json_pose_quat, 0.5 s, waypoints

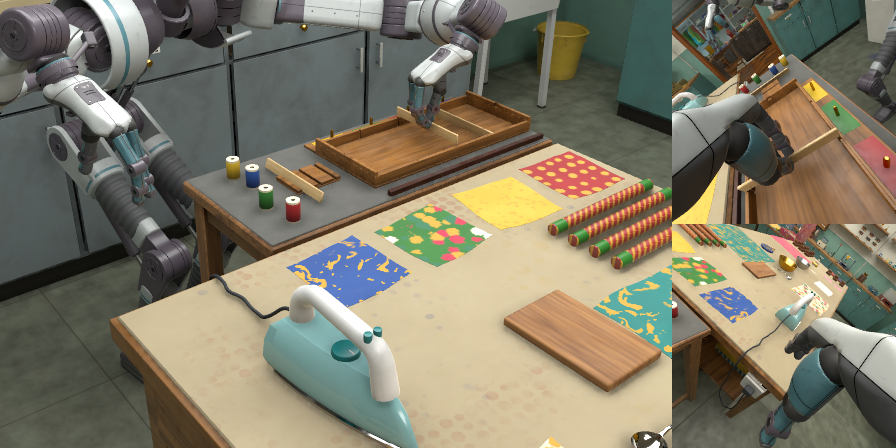R 603 -574 188, 0 0 -100, 100 0 0, 119, tips 21 -14 152, 30 130 154, 6 130 155. L 731 190 61, -2 -5 -100, 29 96 -5, 0, tips 22 -46 152, 31 -66 154, 5 -66 154. Base. Camera 1597 -1317 808, -51 69 -51, 80 60 0
{"right": {"position": [0.603, -0.574, 0.188], "rotation": [0.000, 0.707, 0.707, 0.000], "gripper": 0.119, "thumb": [0.021, -0.014, 0.152], "index": [0.030, 0.130, 0.154], "middle": [0.006, 0.130, 0.155]}, "left": {"position": [0.731, 0.190, 0.061], "rotation": [0.006, -0.145, -0.989, 0.024], "gripper": 0.000, "thumb": [0.022, -0.046, 0.152], "index": [0.031, -0.066, 0.154], "middle": [0.005, -0.066, 0.154]}, "base": [0.000, 0.000, 0.000]}

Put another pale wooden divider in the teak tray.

{"left": {"position": [0.732, 0.189, 0.056], "rotation": [0.002, -0.150, -0.988, 0.026], "thumb": [0.025, -0.067, 0.144], "index": [0.029, -0.051, 0.148], "middle": [0.006, -0.057, 0.149]}}
